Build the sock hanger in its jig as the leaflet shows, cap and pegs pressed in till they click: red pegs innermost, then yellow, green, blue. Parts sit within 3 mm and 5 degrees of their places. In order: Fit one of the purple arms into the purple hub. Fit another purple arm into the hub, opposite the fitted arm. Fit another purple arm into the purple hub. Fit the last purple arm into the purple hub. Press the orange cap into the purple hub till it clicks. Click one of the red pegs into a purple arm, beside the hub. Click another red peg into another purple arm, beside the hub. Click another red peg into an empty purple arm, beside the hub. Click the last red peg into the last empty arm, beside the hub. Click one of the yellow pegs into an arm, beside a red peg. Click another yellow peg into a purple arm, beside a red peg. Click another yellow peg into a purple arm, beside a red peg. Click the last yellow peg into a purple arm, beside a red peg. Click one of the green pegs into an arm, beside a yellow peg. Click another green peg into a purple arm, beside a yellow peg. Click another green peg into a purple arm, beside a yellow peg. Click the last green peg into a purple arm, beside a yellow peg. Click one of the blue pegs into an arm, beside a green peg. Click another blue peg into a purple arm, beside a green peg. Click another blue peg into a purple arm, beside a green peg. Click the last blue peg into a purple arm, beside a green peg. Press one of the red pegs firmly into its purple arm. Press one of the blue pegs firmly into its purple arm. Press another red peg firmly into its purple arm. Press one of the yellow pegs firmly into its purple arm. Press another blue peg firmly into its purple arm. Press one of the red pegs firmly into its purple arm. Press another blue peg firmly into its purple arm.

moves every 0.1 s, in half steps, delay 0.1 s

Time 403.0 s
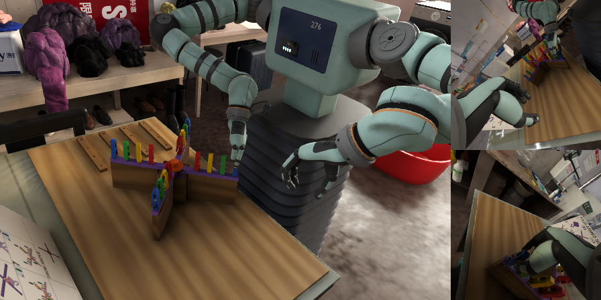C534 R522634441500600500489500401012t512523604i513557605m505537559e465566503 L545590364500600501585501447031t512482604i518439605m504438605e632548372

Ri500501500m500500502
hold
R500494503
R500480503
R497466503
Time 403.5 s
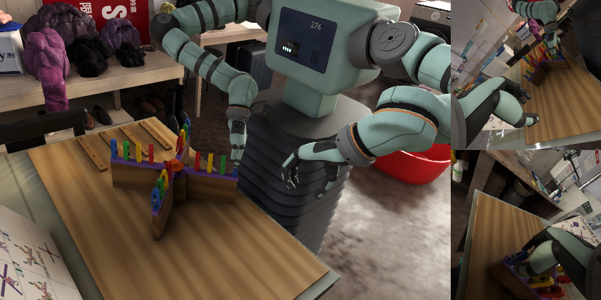C534 R522633441500600500489500401014t512521604i513558605m505537562e465566503 L545590364500600501585501447031t512482604i518439605m504438605e632548372

R483456504498498499500
R464452508
R437456512500494500500
R413466512500492500500
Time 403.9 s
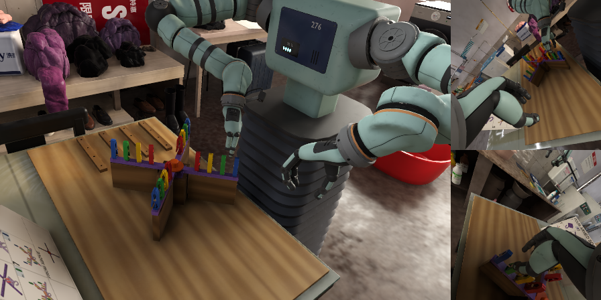C534 R516624442500600500491500400014t512521604i513558605m505537562e461558507 L545590364500600501585501447031t512482604i518439605m504438605e632548372

R403478514500492500500e475442568
R400486514500492500500
R400492514500492500500
R400496514500492500500
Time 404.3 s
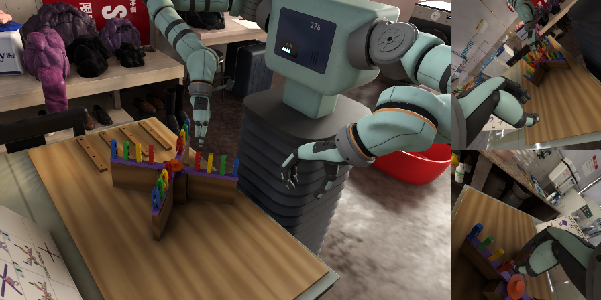C534 R494620445500600500497500400014t512521604i513558605m505537562e456546522 L545590364500600501585501447031t512482604i518439605m504438605e632548372

R402504516500490500500
R405510515502490501500
R413514512502492501500
R426518510500494500500e508462475
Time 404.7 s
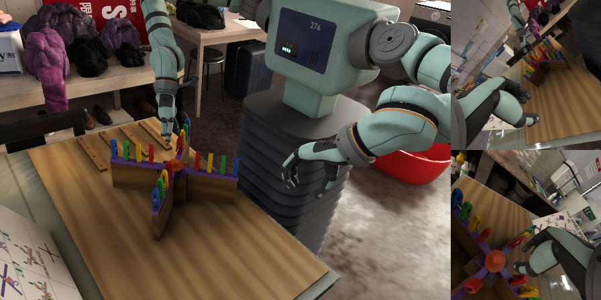C534 R472622447500600500504500400014t512521604i513558605m505537562e455537530 L545590364500600501585501447031t512482604i518439605m504438605e632548372

R449518507e505480476
R475512505e502496489
R490508505e498508499
R496506505e497514503
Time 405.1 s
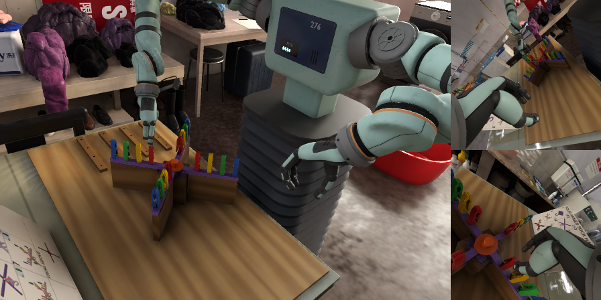C534 R462626448501600500506500400014t512521604i513558605m505537562e456533526 L545590364500600501585501447031t512482604i518439605m504438605e632548372

Re499508502
R503500503500498500500
hold
hold
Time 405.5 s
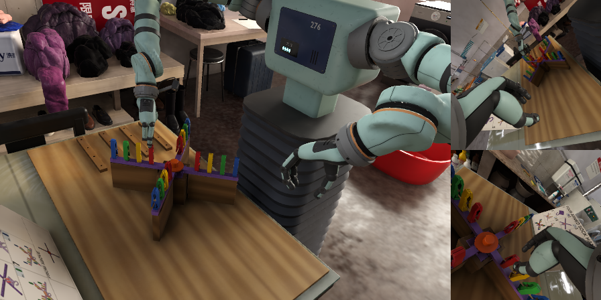C534 R462626448500600500507500400014t512521604i513558605m505537562e456534526 L545590364500600501585501447031t512482604i518439605m504438605e632548372

hold
hold
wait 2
R502508504
R502516504
